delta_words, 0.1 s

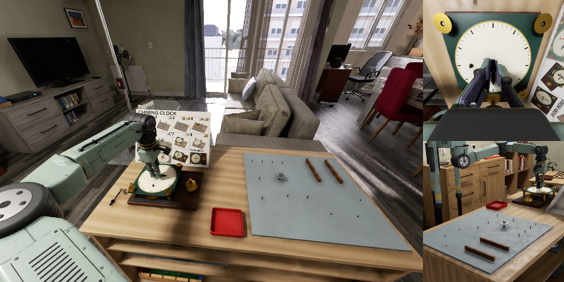R -244 505 500, 0 100 0, 10 0 99, 11. Base. Camera 606, 0 56 83, 100 0 0

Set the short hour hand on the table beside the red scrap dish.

R right 11 up 29 near 11 tipaway 0 close 4 B500500500
